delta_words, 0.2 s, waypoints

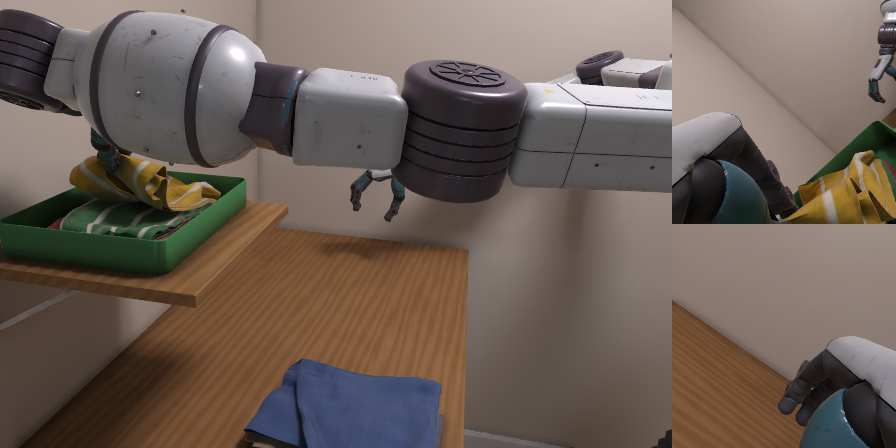R 122 494 1524, -26 97 5, -95 -26 16, 70, tips 21 13 153, 30 103 154, 6 103 154. L -312 199 834, -17 86 48, -18 45 -87, 0, tips 21 -44 154, 30 -64 155, 6 -63 156. Base. Camera 669, 1 33 94, 100 -4 0

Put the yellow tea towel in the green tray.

R right 0 tipaway 0 open 1t500501500i500500500m500500500 L left 5 down 30 near 37 tipaway 0t502478492i499514494m501508496 B500500500
